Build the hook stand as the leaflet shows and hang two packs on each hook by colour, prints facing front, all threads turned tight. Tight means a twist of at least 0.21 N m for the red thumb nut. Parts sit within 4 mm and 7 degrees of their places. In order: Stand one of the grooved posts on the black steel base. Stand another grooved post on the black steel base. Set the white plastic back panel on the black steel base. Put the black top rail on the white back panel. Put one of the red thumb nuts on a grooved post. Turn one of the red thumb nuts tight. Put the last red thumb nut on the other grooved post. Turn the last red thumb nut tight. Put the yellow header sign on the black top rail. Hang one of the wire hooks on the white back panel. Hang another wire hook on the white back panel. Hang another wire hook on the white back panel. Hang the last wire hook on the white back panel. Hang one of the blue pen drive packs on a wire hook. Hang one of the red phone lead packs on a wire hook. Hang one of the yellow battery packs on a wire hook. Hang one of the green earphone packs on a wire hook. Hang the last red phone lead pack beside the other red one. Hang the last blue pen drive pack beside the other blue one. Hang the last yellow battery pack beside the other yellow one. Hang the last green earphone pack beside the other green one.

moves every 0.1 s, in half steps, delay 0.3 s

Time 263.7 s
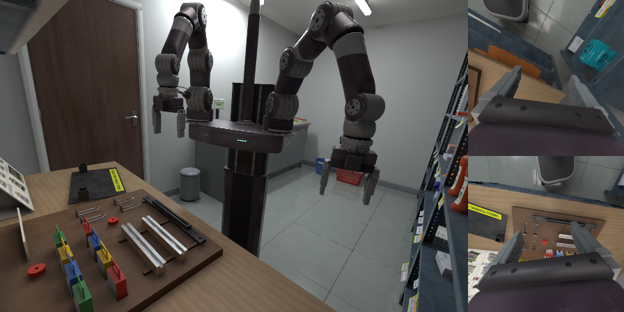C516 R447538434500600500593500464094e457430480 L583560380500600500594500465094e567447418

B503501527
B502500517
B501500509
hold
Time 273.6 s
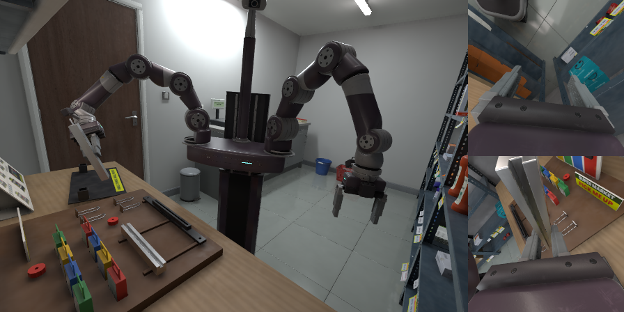C516 R381558424548561436412527461024e407480474 L597581388500600500597500477094e576468424

R446542541485490516500
R474542520492496510500
R493524506
hold
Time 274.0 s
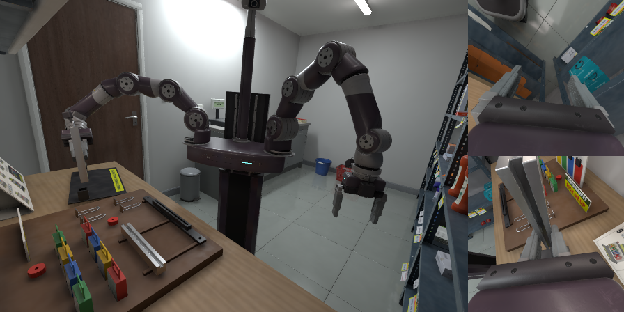C516 R360567437547557432417501444024e391499482 L596581389500600500597500477094e576468424

hold
hold
R503498503
hold
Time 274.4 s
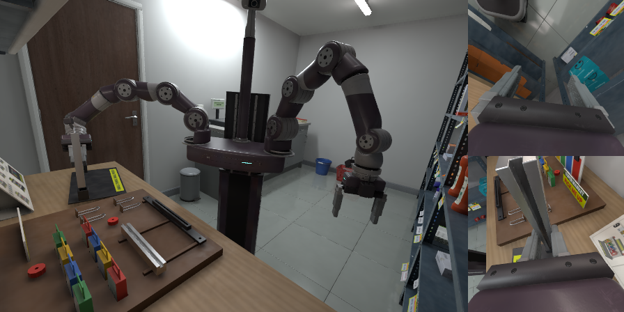C516 R359571438546557432418498443024e390502483 L597581388500600500597500477094e576468424

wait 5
R502498500
R503502497
R503506497502500502500
R504508499
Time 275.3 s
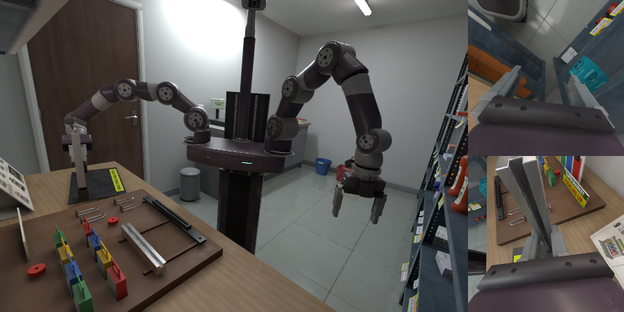C516 R359571438546557432418499443024e390502483 L597581388500600500597500477094e576468424

R504508499
R502508502
R502508502
R502498502
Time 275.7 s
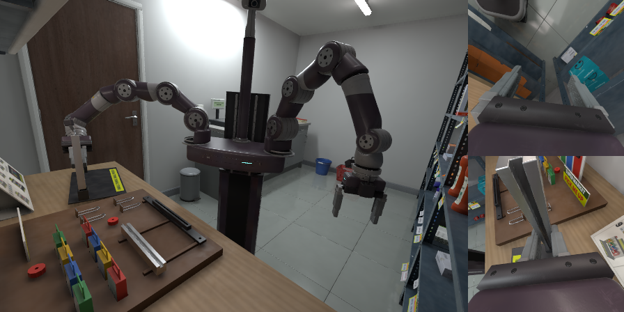C516 R360573437545558433418499443024e390503482 L597581388500600500597500477094e576468424

hold
hold
hold
hold
